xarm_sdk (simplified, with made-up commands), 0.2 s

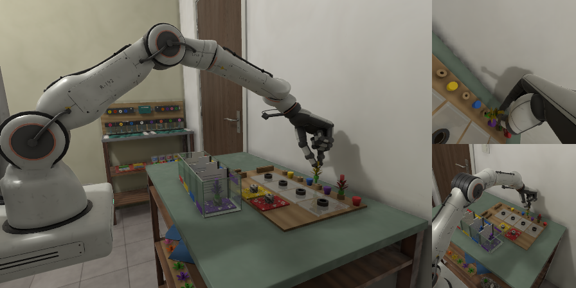R 876 18 116, 0 -34 -94, 100 0 0, 0, tips 22 52 176, 23 80 178, 9 62 92, -14 58 81, -31 59 74. Base. Camera 229 -618 353, 37 91 -19, 92 -38 -4
arm.set_servo_cartesian([876.5, 18.2, 115.8, -179.8, 20.0, 90.0])
arm.set_gripper_position(0)
arm.move_thumb(21.5, 52.0, 176.3)
arm.move_index(22.8, 79.9, 178.0)
arm.move_middle(9.5, 62.0, 91.7)
arm.move_ring(-14.2, 58.3, 81.2)
arm.move_little(-30.6, 58.6, 73.7)
base.move(0.0, 0.0, 0.0)

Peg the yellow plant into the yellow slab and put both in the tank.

arm.set_servo_cartesian([833.5, 33.6, 131.9, -175.2, 19.8, 92.0])
arm.set_gripper_position(2)
arm.move_thumb(23.4, 70.1, 170.2)
arm.move_index(25.8, 62.2, 171.7)
arm.move_middle(9.5, 64.0, 89.7)
arm.move_ring(-14.2, 60.3, 79.2)
arm.move_little(-30.3, 59.1, 71.9)
